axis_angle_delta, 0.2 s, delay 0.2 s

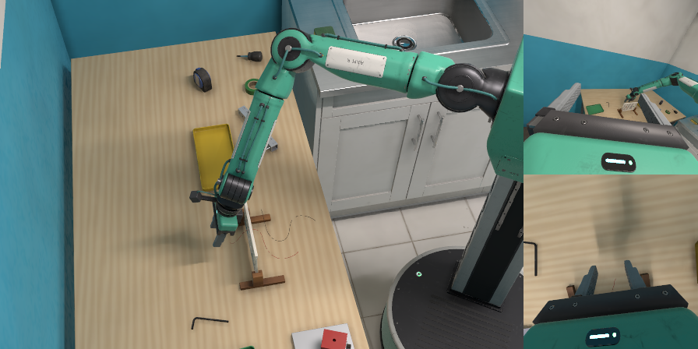R 388 -753 85, 17 -26 -95, -84 -55 0, 51. L 581 34 624, 18 -98 -7, -98 -19 7, 110. Camera 1245 -203 1655, -55 -26 -79, -41 91 -2

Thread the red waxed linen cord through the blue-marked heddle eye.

right position: -0.4 0.7 6.8; rotation: -0.89 -0.45 -0.01 1.4; gripper: 8.1
left position: 0.0 0.0 0.0; rotation: -0.71 -0.70 -0.03 0.1
